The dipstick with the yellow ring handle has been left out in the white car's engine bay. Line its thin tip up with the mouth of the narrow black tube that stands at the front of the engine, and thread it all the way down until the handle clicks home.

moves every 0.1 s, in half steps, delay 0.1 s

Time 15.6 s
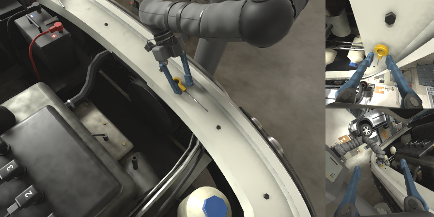C560 R474586466532512406407523471124e503633565 L531656359544575451575499566040e554567339

hold
hold
hold
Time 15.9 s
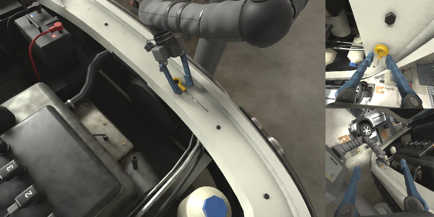C560 R474586466532512406407523471124e503633565 L531656359544575451575499566040e554567339

hold
hold
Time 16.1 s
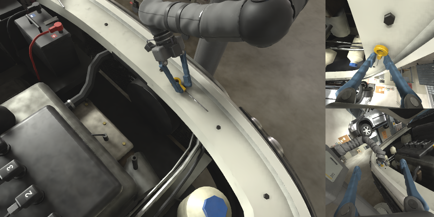C560 R474586466532512406407523471124e503633565 L531656359544575451575499566014e554567339

hold
hold
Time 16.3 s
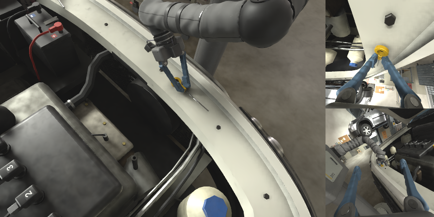C560 R474586466532512406407523471124e503633565 L531656359544575451575500566013e554567339

L500488498502498506500
L498470498504496510500
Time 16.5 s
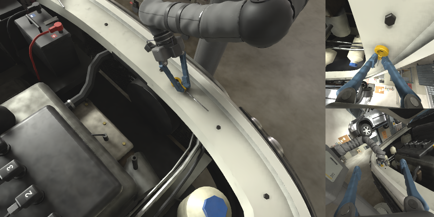C560 R474586466532512406407523471124e503633565 L531656359543576451575500566013e554567339

L496436498510492518500
L494408496514490524500
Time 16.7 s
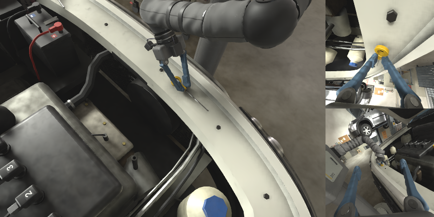C560 R474586466532512406407523471124e503633565 L530653359541578453574502567013e557565337

L490398488518488532500e591450451
L484406480520486536500e603464451
